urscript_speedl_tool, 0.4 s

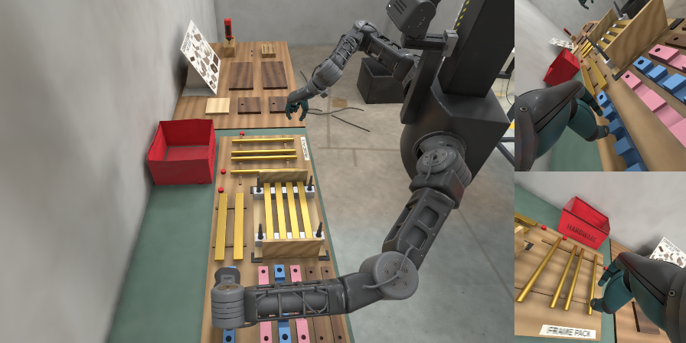R 144 730 1041, 1 100 0, -97 0 25, 16, tips 15 25 124, 15 69 126, 6 43 74, -10 41 66. L -90 838 364, -17 99 0, 3 1 -100, 12, tips 15 -28 124, 15 -66 125, 6 -44 74, -10 -40 66. Base. Camera 1698, -1 70 71, 100 1 0

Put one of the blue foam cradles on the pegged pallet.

speedl(in_tool([0.000, 0.000, 0.000, 0.00, 0.00, 0.00]), a=5) # right
rq_move(212) # right
set_thumb([0.000, 0.000, 0.000]) # right
set_index([0.000, 0.000, 0.000]) # right
set_middle([0.000, 0.000, 0.000]) # right
set_ring([0.000, 0.000, 0.000]) # right
speedl(in_tool([0.003, 0.004, 0.011, 0.00, 0.00, 0.00]), a=5) # left
rq_move(223) # left
set_thumb([0.000, 0.000, 0.000]) # left
set_index([0.000, 0.000, 0.000]) # left
set_middle([0.000, 0.000, 0.000]) # left
set_ring([0.000, 0.000, 0.000]) # left
set_base([0.000, 0.000, 0.000])
